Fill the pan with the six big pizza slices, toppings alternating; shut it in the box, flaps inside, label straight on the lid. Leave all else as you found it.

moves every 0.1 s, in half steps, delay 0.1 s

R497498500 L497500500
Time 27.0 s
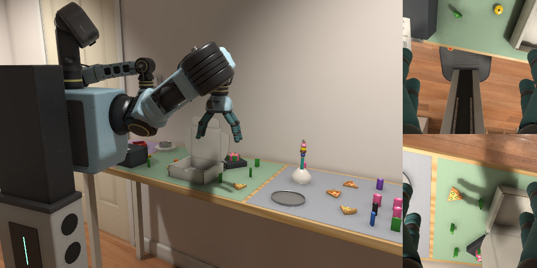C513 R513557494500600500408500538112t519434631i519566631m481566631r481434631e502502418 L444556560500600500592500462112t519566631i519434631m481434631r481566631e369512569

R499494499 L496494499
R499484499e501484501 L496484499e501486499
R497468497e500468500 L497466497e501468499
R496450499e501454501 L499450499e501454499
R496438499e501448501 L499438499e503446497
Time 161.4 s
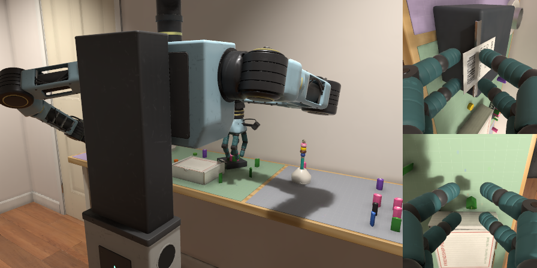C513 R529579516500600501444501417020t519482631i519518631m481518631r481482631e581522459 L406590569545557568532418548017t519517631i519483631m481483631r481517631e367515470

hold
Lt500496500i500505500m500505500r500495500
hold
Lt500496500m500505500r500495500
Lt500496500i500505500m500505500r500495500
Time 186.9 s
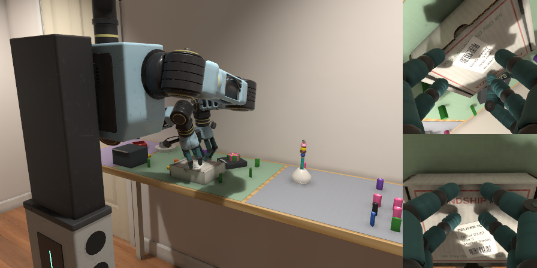C513 R502593555504600506582501442020t519482631i519518631m481518631r481482631e528523482 L490587529514587547475457587049t518533631i519467631m481467631r481533631e415559532

R500508497 L496522487517570534500
L497528492511548523500
L499532496507530516500
L499538499
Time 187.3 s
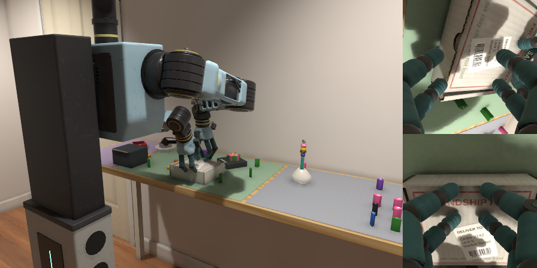C513 R502594555504600506582501442020t519482631i519518631m481518631r481482631e528523482 L490591527518585550522447582052t518534631i519466631m481466631r481534631e415555537

R499506499 L499540499
L499532499
L499518499500502500500
L499506499
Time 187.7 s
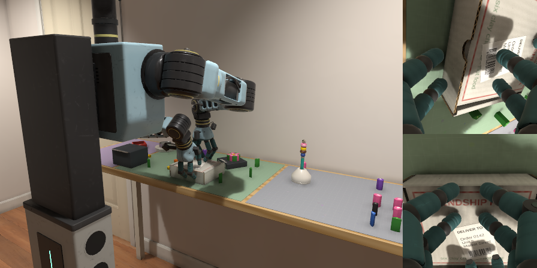C513 R502594555504600506582500442020t519482631i519518631m481518631r481482631e528523482 L490597527518585550529447580052t518534631i519466631m481466631r481534631e414555537

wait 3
Rm500501501
hold
hold
L499498499
hold
hold
L500502500
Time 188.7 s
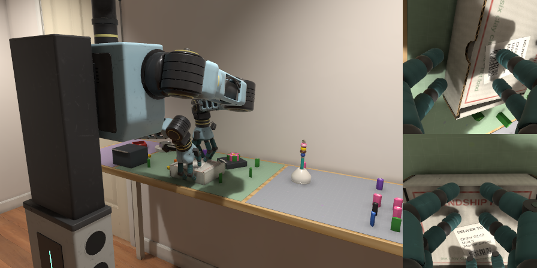C513 R502594555504600506582500442020t519482631i519518631m481518631r481482631e528523482 L490598527518585550530447579052t518534631i519466631m481466631r481534631e414555537

Rm500502501 L500506500
hold
L499506499
L497504500500502500500
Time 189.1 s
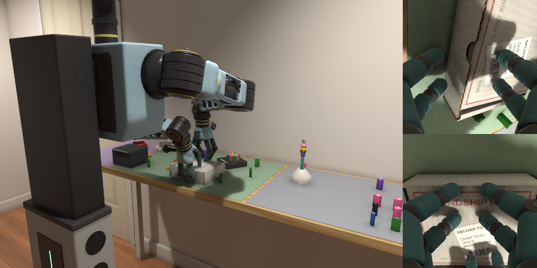C513 R502594555504600506582500442020t519482631i519518631m481518631r481482631e528523482 L490599527518585550530447579052t518534631i519466631m481466631r481534631e414555537

L494504500500506500500e489504500
L493502501500508500500
Rr500499501 L493502501500508500500
L493502501500508500500
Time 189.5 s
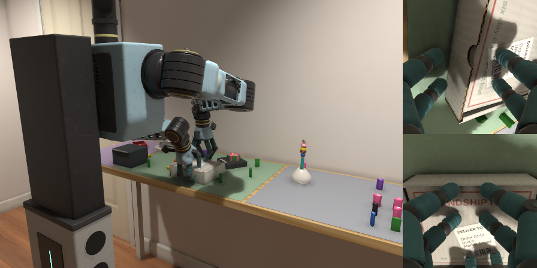C513 R502594555504600506582500442020t519482631i519518631m481518631r481482631e528523482 L489599527520585549532447578052t518534631i519466631m481466631r481534631e412556537

L493502501500510500500
L493502501500510500500
L493502501500508500500
L494502500500506500500
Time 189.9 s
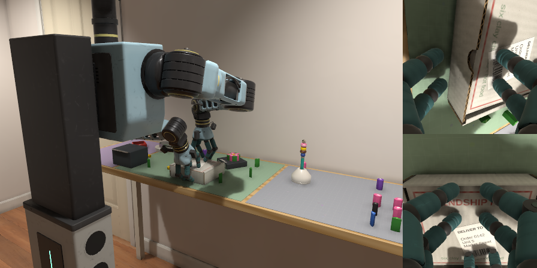C513 R502594555503600506582501442020t519482631i519518631m481518631r481483631e528523482 L488600527522585548536447577052t518534631i519466631m481466631r481535631e410556538

hold
Rr500498500 Lr500499500
L499500501
Rm500501502r500498501 Lt501500500
Rr500498501
Rm500502502
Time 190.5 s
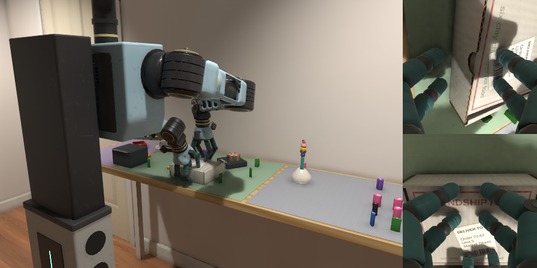C513 R502594555504600506582500442020t519482631i519518631m481518631r481482631e528523482 L488600527523585548538447576052t519535631i519466631m481466631r481535631e409555539

L500504500501500504500r500498500
L497506500503500508500
L497506500503500508500
L496506501501504507500
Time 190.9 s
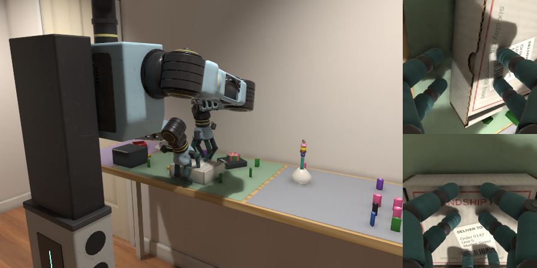C513 R502594555504600506582500442020t519482631i519518631m481517631r481482631e528523482 L488600527521585549539447575053t519535631i519466631m481466631r481536631e410555539

Rm500503501r500499500 L492506503501510504500t499499500
L489506506500514503500
L486506509500518503500r500495500
L485506510499518501500
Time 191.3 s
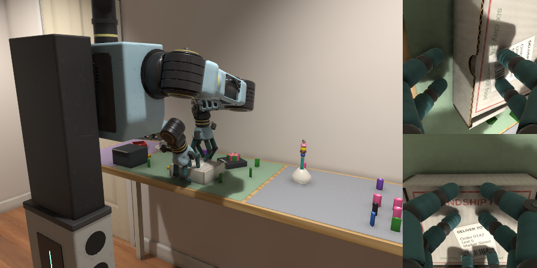C513 R502594555504600506582500442020t519482631i519518631m481517631r481481631e528523482 L487600528523584549545446571053t518535631i519466631m481466631r481538631e408554540

L485504510499518501500
Rm500504501 L486504509499516501500r500493500
L487504507499514501500
Lr500492500
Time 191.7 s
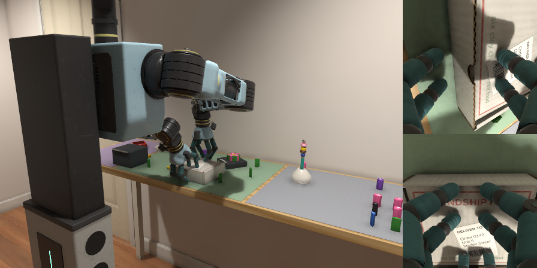C513 R502594555504600506582500442020t519482631i519518631m481518631r481482631e528523482 L485600529527584546551446567052t518535631i519466631m481466631r481537631e405553543

L493504504
Rr500499500 Lr500491500
Lt501499500r500490500
hold
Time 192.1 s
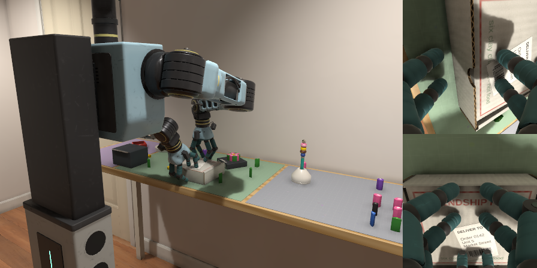C513 R502594555504600506582500442020t519482631i519518631m481518631r481482631e528523482 L485600529529584545553446566052t519534631i519466631m481466631r481537631e403553544

Lt501499501r500490500
L497504500r500490500
L493492496r500489500
R499504499t500499500i500501500m500505501 L487478493t500498500i500502500m500501500r500494500
R499496499r500498500 L479466493499502501500t500499499i500501500m500500501r500494499
R500484497t500498500i500502500m500507501r500497500 L469458497497506500500t499498499m500501500r500496499
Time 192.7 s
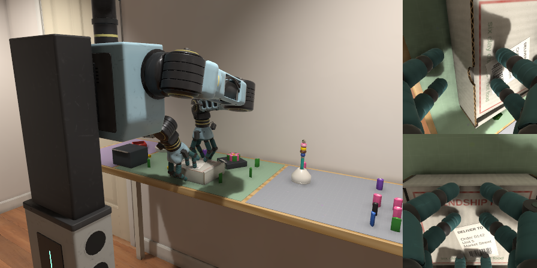C513 R502594555504600506582500442021t519482631i519518631m481518631r481482631e528523482 L483598529529585545553447566050t519533632i519467631m481466631r481531632e403552544

R499476493501498501500t500498500 L455454506497508500500i500501500m500502500r500501500
R494472486501494501500t500497500i500503500m500503500r500497500 L442454510496512499500m500501500r500499500
R487478473500490500500m500499499r500498500 L432454515494512500500t500495499i500508499m500507499r500493499
R481484462501484499500t500497500i500504500m500500499r500497500 L428456516494514500500t500496500i500505500m500505500r500498500
